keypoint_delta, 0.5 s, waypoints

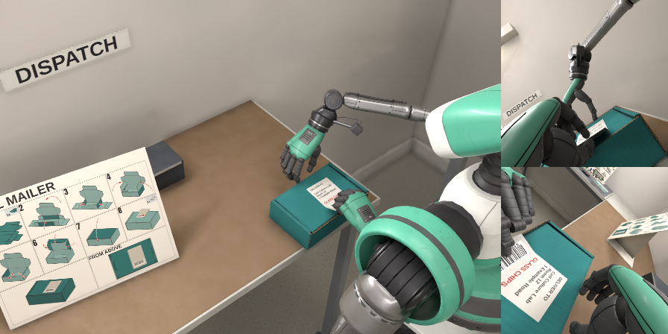R 157 1053 1078, -2 100 2, -73 0 -69, 40, tips 15 19 124, 22 75 125, 4 74 125, -12 75 121, -28 77 109. L 258 1053 966, -33 66 68, 34 75 -57, 0, tips 18 -40 121, 16 -58 124, 7 -44 74, -10 -40 66, -22 -40 59. Base. Camera 1137, 1 69 72, 100 -1 0

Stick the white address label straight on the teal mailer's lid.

R500501500497500497505500502t500500500i502499500m500500500l500500500 L497514503515538469484470523t494547503i499493502m500500500r500500500l500500499 B500500500
